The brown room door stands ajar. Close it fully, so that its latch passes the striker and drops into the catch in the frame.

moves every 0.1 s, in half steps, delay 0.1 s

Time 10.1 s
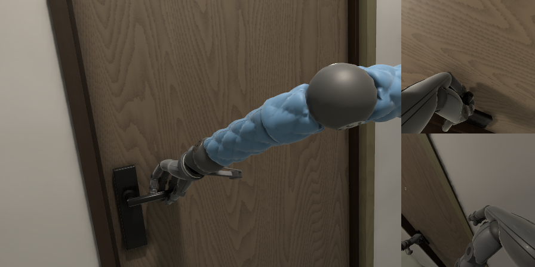C515 R645516494423554466458498591096t517487622i529606624m506607625r482607621e738541528 L470593460452587513536533413000t517458621i524448625m506448623r486437621e548525382

Lt501491497i499507498
L501494501500500500500t500497499i500503499r500500499
L503494500t500500499i500500499r500499500
L505494497t500501500i500499499m500499500r500498500
L505494494t500501500m500498500r500497500
Lt500501500i500497500m500497500r500497500
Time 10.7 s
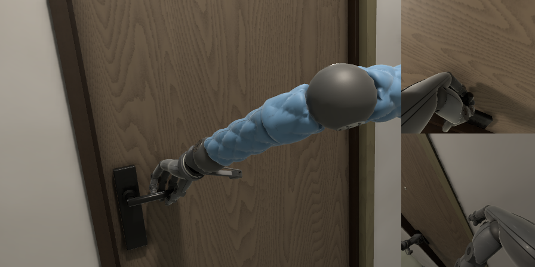C515 R645516494423554466458498591096t517487622i529606624m506607625r482607621e738541528 L470593460452587513536533413000t517461622i524447625m506447623r486436621e548526381

Lt500506500i501493500m500493500r499494500
L505490497t500514501i501485500m500485500r499490500
L507484498t500520502i502482500m500481500r499487500
L508474497t499522502i502481500m500482501r499485501
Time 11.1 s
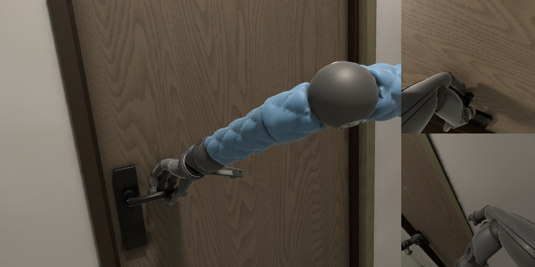C515 R645516494423554466458498591096t517487622i529606624m506607625r482607621e738541528 L470592460452587513536533413011t517467622i525439625m506439623r485429621e548525381

L512464495t499521501i502482500m500483501r498483501
L516452491t500517500i501485500m500486501r499485500
L519444482t500509500r499492499
L521442468t500503500m500495500r500498499
